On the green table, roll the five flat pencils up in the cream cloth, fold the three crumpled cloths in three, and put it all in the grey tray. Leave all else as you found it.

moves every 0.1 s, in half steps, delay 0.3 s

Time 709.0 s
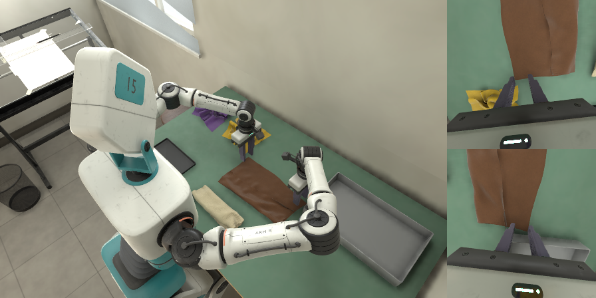C550 R558750392500600500575500566037e546663320 L509750448500600500427500431037e437675467

R504514502 L502514502
R502512502 L500512500
R500510500 L500510500
R498508500 L500508500
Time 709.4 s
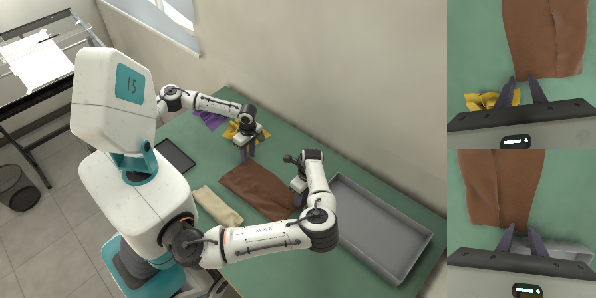C550 R560756393500600500575500566037e547665323 L511756449500600500427500431037e438677466

R498506500 L500506500
R500504500
L500502500
hold
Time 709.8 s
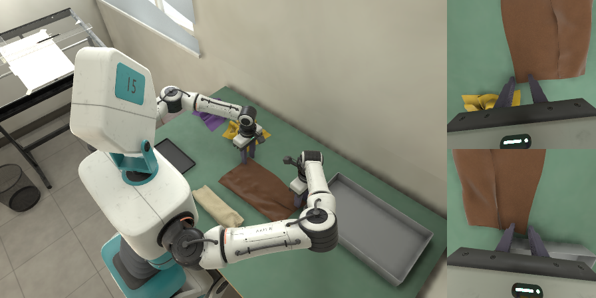C550 R560758393500600500575500566037e547666323 L511758449500600500427500431037e438679466

hold
R498502498500500500495 L498502498500500500496
L498502496
R498502496 L498502496
R498502496502500500496 L496502497
R496502497 L498502496500500500496
R498502496500500500496 L498502496
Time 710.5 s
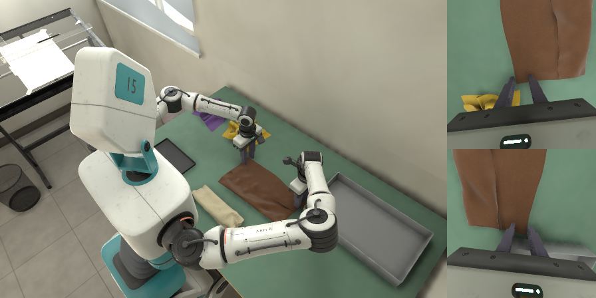C550 R560758393500600500575500566035e547666323 L511758449500600500427500431037e438679466

R498502496 L498502496500500500496
R498502496500500500496 L496502497
R496502497 L496502497500500500496
R496502497500500500496 L496502497
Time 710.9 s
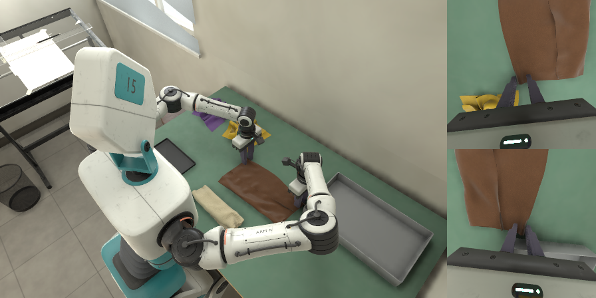C550 R559758392500600500575500566024e547666322 L510758448500600500427500432029e438679466

R496502497 L498502498500500500496
R498502496500500500496 L496502497
R495502495 L496502497500500500496
R493502495500500500497 L493502495
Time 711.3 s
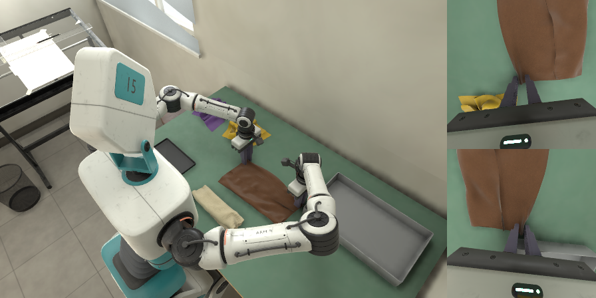C550 R558758392500600500575500566016e547666321 L509758447500600500427500432021e437679467

L496502497500500500497
R498502498500500502497
L500502500500500500497
R500502498498500500500
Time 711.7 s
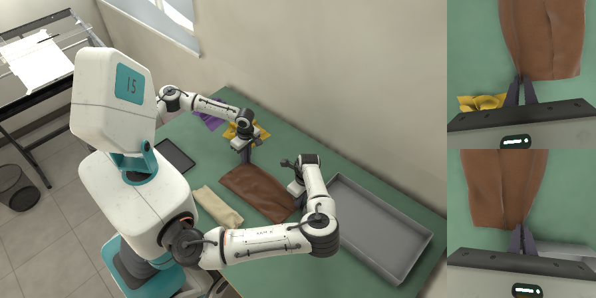C550 R557758391500600500575499566007e547666320 L508758447500600500427500432012e437679467

L500502500500500500497
R500502500
R500502500500500500506
L500502500500500500506
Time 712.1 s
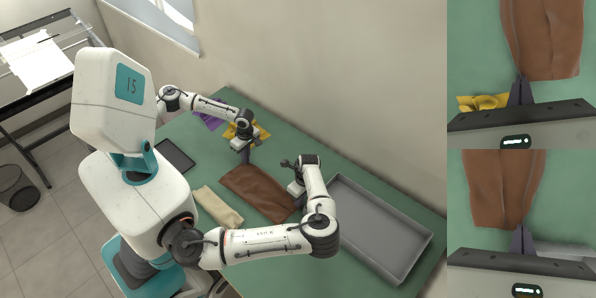C550 R557758390500600500575500566003e547666320 L508758446500600500427500432003e437679467

hold
hold
hold
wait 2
R500498500 L500496500
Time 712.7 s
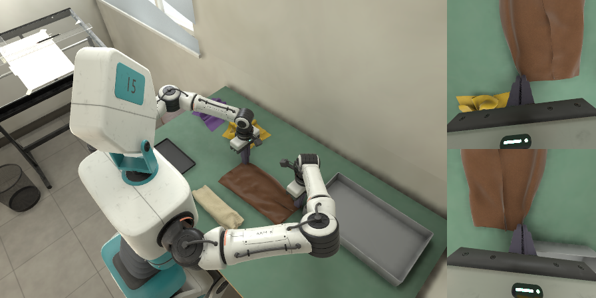C550 R557758390500600500575500566003e547666320 L508758446500600500427500432003e437679467

R498492500 L500488498
R498486500 L500482498
R498484500 L498478496
R496482500 L495476495e494480503
R494482499 L493476495
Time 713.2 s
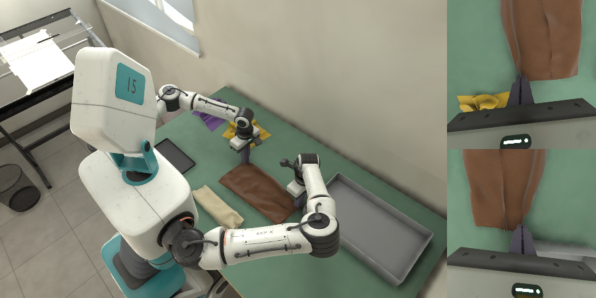C550 R557757390500600500575500566003e547666320 L508756446500600500427500432003e436678467

R491480495 L491476493
R489480493500498500500 L491476489
R487480493 L486476486
R487484490 L484476484
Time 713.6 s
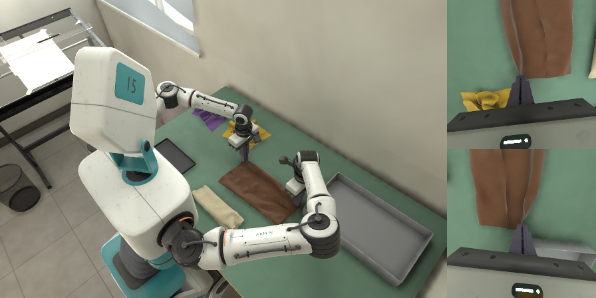C550 R555753390500600500575500566003e547664319 L506751445500600500427500432003e436675468

R484484488 L482478480
R482486486 L477482479
R480488484 L475486479
R482490482 L475490477
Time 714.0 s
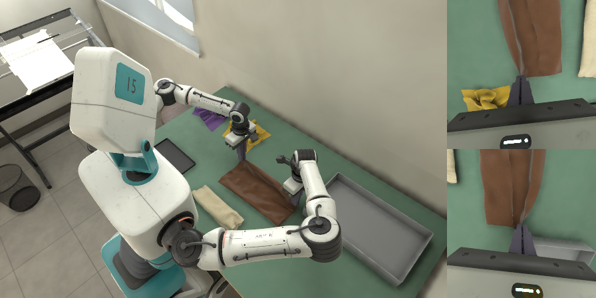C550 R553749388500600500574500567003e546662316 L504746442500600500427500432003e434672469

R482494482500498502500e496492482 L475494475e491488505
R480498480 L473498475
R480502480 L473502475
R480506482 L475506475
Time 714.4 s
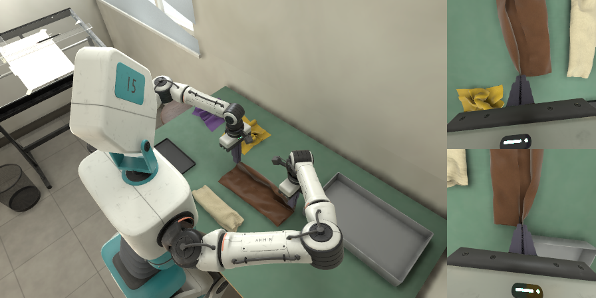C550 R548746384500600500574500567003e546661312 L498743436500600500427500432003e431670470

R482508484 L477512477
R484510484 L478516481
R484514486500498500500 L480518482
R486516488 L484520484
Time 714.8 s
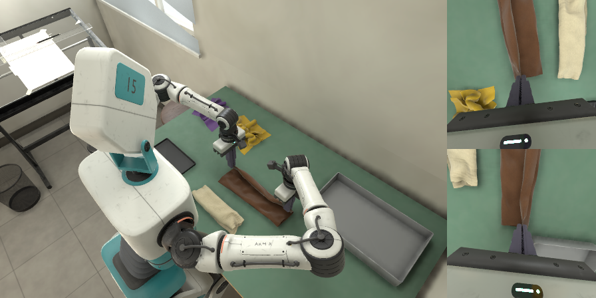C550 R544747381500600500574500567003e545660308 L493743431500600500427500432003e429669471

R489516489 L486522488
R491516491 L489522489
R493518493 L491522491
R495516495 L493522493
